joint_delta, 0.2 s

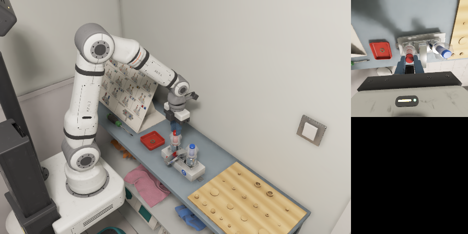R joints 12 10 125 0 46 -10, 444 -84 1015, -1 1 -100, -6 -100 0, 21. Torso joints 513. Base. Camera -249 -807 1873, 54 57 -62, 74 -68 2

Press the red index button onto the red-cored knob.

R497509506494485562479 B500500500
